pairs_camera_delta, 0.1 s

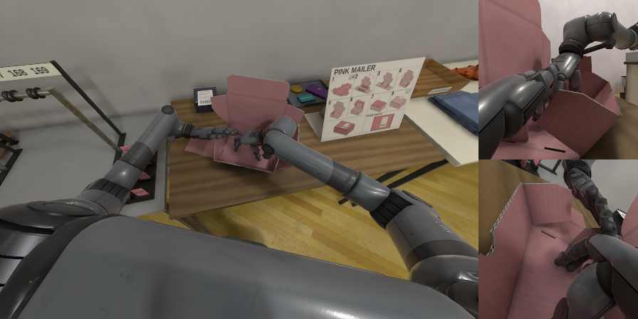R 34 -30 700, -4 52 85, -85 -46 24, 95, tips 16 -12 122, 28 98 126, 6 102 124, -18 102 121. L -86 -42 685, 58 76 30, -82 54 21, 28, tips 58 -103 74, 33 -143 97, 6 -153 101, -22 -145 95. Base. Head 12 58. Camera 1371, 0 -53 -85

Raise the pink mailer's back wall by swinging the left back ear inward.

R: position x=+3 y=+11 z=+16 rotation rx=-0.5 ry=-0.9 rz=+0.5 grip=-17 thumb thumb_x=+1 thumb_y=+20 thumb_z=+4 index index_x=+0 index_y=-7 index_z=+1 middle middle_x=+0 middle_y=-6 middle_z=+1 ring ring_x=+0 ring_y=+0 ring_z=+0 | L: position x=+0 y=+4 z=+7 rotation rx=-2.6 ry=-0.9 rz=+0.6 grip=-1 thumb thumb_x=+0 thumb_y=+0 thumb_z=+0 index index_x=+0 index_y=+0 index_z=-1 middle middle_x=+0 middle_y=+1 middle_z=+1 ring ring_x=+1 ring_y=+5 ring_z=+7 | base forward=+0 left=+0 turn_left=+0.0
